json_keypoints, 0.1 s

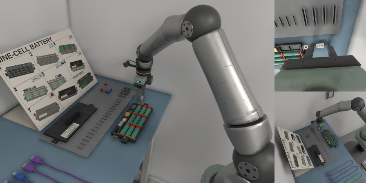R 480 -341 819, 0 0 -100, 1 -100 0, 44. Camera 229 459 1379, 27 -80 -54, -93 -37 8
{"arm": {"points": [480.7, -340.5, 939.3, 480.0, -309.1, 819.2, 481.0, -372.9, 819.5]}}

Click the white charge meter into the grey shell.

{"arm": {"points": [480.8, -340.4, 939.3, 480.3, -321.9, 819.2, 480.8, -359.8, 819.4]}}
